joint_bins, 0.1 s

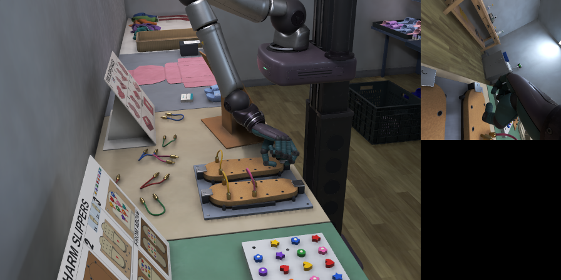R joints -18 72 26 118 -90 -34 -38, 180 363 79, 3 50 -86, -81 51 27, 12, tips 18 27 106, 18 66 108, 6 44 75, -10 40 66, -21 39 59. Torso joints 825. Base. Camera 495 1451 689, -10 -90 -42, -99 13 -4

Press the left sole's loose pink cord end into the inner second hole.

117 125 113 130 144 105 117 34 128 128 128 128 128 128 128 128 128 128 128 128 128 128 128 128 128 128 128
